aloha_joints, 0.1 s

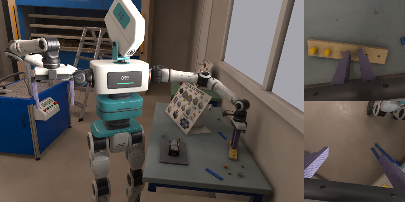R joints 17 118 11 121 -52 99 -148, 284 -370 325, 0 0 -100, 0 100 0, 128. L joints 90 64 -110 59 -80 73 -127, 486 569 31, 0 1 -100, -87 50 0, 20. Torso joints 404. Base. Camera 1260 -378 678, -84 42 -33, 43 90 6
[1.579, 1.121, -1.924, 1.027, -1.388, 1.277, -2.218, 0.15, 0.294, 2.055, 0.189, 2.107, -0.905, 1.725, -2.579, 1.00, 0.404, 0.000, 0.000, 0.000]

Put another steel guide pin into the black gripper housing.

[1.579, 1.122, -1.924, 1.027, -1.389, 1.277, -2.218, 0.00, 0.295, 2.055, 0.189, 2.107, -0.905, 1.725, -2.579, 1.00, 0.404, 0.000, 0.000, 0.000]
